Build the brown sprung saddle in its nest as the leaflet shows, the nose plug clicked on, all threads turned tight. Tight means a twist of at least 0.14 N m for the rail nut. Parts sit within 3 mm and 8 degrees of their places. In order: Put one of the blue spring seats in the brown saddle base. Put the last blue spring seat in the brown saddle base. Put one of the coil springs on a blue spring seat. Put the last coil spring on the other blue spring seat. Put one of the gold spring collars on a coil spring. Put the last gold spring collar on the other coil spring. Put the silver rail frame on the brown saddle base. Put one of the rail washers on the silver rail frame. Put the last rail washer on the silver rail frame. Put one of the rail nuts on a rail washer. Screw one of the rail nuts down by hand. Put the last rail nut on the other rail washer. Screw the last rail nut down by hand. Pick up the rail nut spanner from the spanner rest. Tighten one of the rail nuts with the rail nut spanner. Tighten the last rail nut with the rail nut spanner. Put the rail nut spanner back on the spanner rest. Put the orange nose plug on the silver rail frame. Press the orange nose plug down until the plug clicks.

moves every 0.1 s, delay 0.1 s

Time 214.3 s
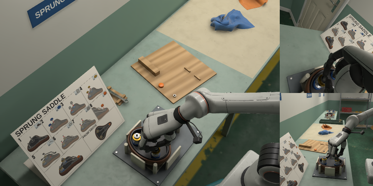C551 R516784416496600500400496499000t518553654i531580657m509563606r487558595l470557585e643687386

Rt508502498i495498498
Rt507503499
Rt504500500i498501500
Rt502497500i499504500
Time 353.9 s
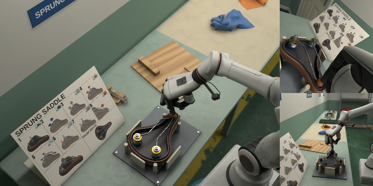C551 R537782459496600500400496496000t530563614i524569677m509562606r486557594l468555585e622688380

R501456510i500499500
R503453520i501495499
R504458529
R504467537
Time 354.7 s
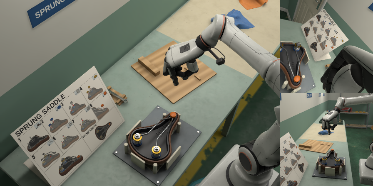C551 R539755477496600500400496496000t530563614i525567677m509562606r486557594l468555585e615686389

hold
hold
Ri499502501
Rt500501503i499507502m500500501
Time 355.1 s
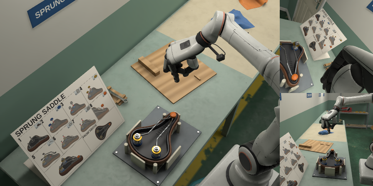C551 R539754479496600500400496496000t530562614i525565676m509562606r486557594l468555585e614686390

Rt499498524i498524506m499501516r500499506l501500501
Rt496475553i500552506m498514544r499503536l501496520
Rt493435557i503563501m497555565r497531568l498514554
Rt494431534i503552495m498582551r495579567l491559565
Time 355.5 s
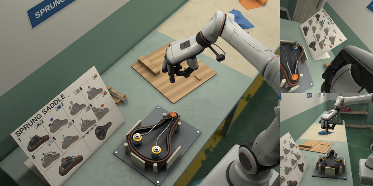C551 R539754479496600500400496496015t527550657i524604683m507568640r486555620l469551599e614686390

Rt497452507i504530495m499568523r498580538l491588538
Rt499479497i504516496m500531504l494573505
Rm500511499r501520498l500532493
Rt499496499r500512498l501509496
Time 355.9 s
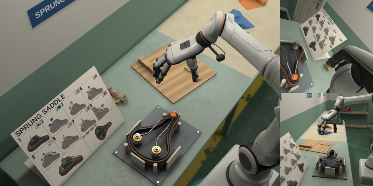C551 R539754479496600500400496496135t522488676i528644678m506645679r482638674l460635652e614686390

Rm500503499l500505497
Ri500501500
hold
Rl501500500
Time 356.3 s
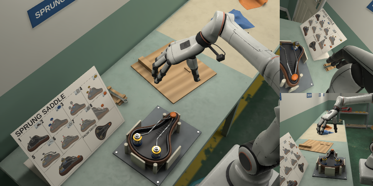C551 R539754479496600500400496496136t521485675i530648677m506649678r482649672l460647646e614686390

hold
Rl500499501
Rl500501500
hold
hold
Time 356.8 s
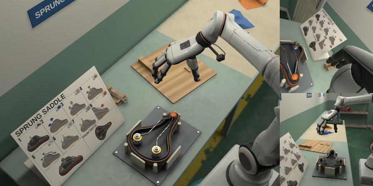C551 R539754479496600500400496496136t521484675i530647678m506649678r482649672l461646646e614686390

hold
hold
hold
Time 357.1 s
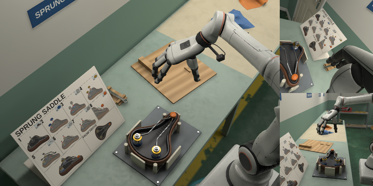C551 R539754479496600500400496496136t521484675i530647678m506649678r482649672l461646647e614686390

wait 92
Rl499502499
hold
hold
hold
hold
hold
hold
hold
hold
hold
hold
hold
hold
hold
hold
hold
hold
hold
hold
hold
hold
hold
hold
hold
hold
hold
hold
hold
hold
hold
hold
hold
hold
hold
hold
hold
hold
hold
hold
hold
hold
hold
hold
hold
hold
hold
done
